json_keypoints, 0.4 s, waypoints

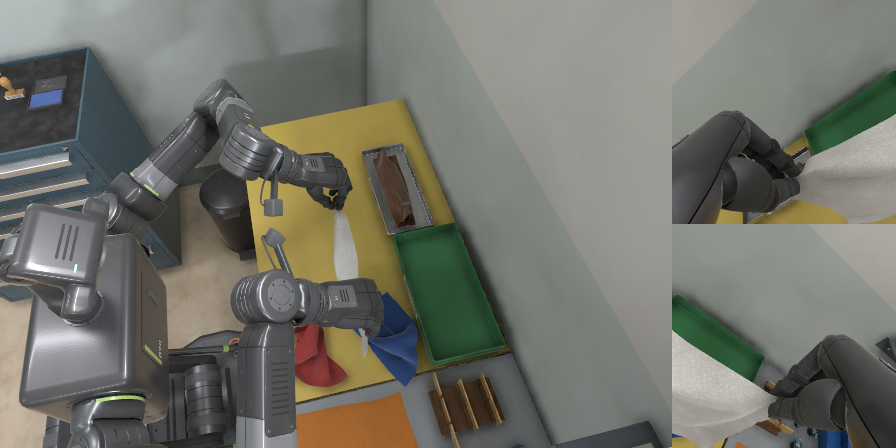R 490 -111 329, 15 -1 -99, 99 0 15, 0, tips 15 40 126, 21 53 126, 3 49 127, -12 47 122, -28 49 109. L 497 115 328, 14 0 -99, -99 0 -14, 0, tips 15 -40 125, 22 -52 126, 4 -51 125, -12 -47 121, -27 -48 110. Base. Camera 431 -357 1037, 7 51 -86, 97 -23 -6
{"right": {"points": [472.9, -110.4, 447.7, 480.5, -111.0, 327.5, 500.2, -111.1, 330.4], "thumb": [14.7, 40.0, 126.2], "index": [21.1, 53.1, 126.4], "middle": [3.1, 48.7, 126.7], "ring": [-12.4, 47.0, 121.9], "little": [-27.6, 48.8, 109.2]}, "left": {"points": [480.1, 114.6, 446.7, 487.0, 115.0, 326.5, 506.8, 115.1, 329.3], "thumb": [15.0, -39.6, 125.3], "index": [21.9, -51.7, 126.0], "middle": [4.2, -50.8, 125.2], "ring": [-12.3, -46.8, 121.3], "little": [-27.2, -48.4, 109.6]}, "base": [0.0, 0.0, 0.000]}

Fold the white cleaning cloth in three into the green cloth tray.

{"right": {"points": [483.6, -110.9, 445.8, 491.2, -111.6, 325.6, 511.0, -111.6, 328.6], "thumb": [16.4, 62.8, 118.5], "index": [20.0, 42.0, 122.4], "middle": [4.2, 42.4, 123.5], "ring": [-12.4, 47.8, 121.2], "little": [-27.5, 48.8, 109.3]}, "left": {"points": [491.2, 115.7, 444.6, 498.1, 116.0, 324.4, 517.9, 116.0, 327.2], "thumb": [16.6, -57.7, 118.8], "index": [20.5, -41.6, 122.0], "middle": [4.5, -46.6, 123.0], "ring": [-12.2, -47.4, 121.2], "little": [-27.1, -48.4, 109.6]}}
